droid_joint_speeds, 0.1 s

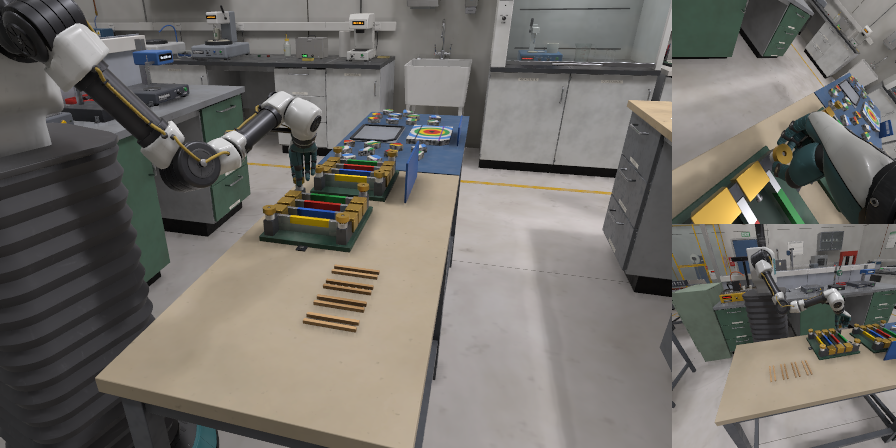R joints 23 22 86 45 -81 -40, 528 -310 933, 0 0 -100, 77 64 -1, 24, tips 14 29 124, 22 68 125, 3 67 125, -12 63 122, -27 65 110. Torso joints 459. Base. Camera -470 -1043 1381, 77 47 -43, 52 -86 -1

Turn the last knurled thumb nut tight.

[-0.30, -0.40, 0.38, -1.42, 0.33, 1.69, 0.91, 0.000, 0.000, 0.000, 0.000, 0.000, 0.000, 0.000, 0.000, 0.000, 0.000, 0.000, 0.000, 0.000, 0.000, 0.000, 0.000, 0.000, 0.000, 0.00]
